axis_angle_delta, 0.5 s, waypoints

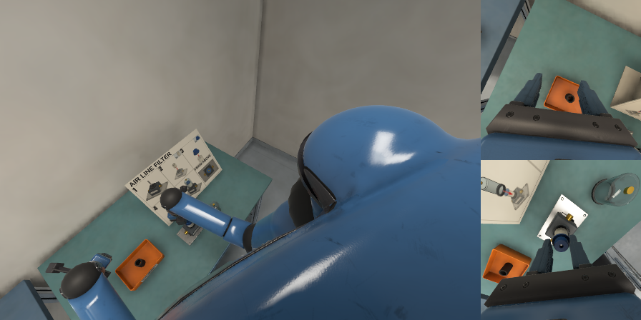R 437 -38 970, 0 0 -100, -51 -86 0, 34. L 461 286 1039, 44 24 -86, 47 -88 0, 69. Base. Camera 86 -48 1763, 46 -39 -80, -65 -76 0

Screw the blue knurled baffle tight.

right position: 0.0 0.0 0.0; rotation: 0.07 -0.07 1.00 3.8; gripper: 0.0
base: 0.0 0.0 0.0
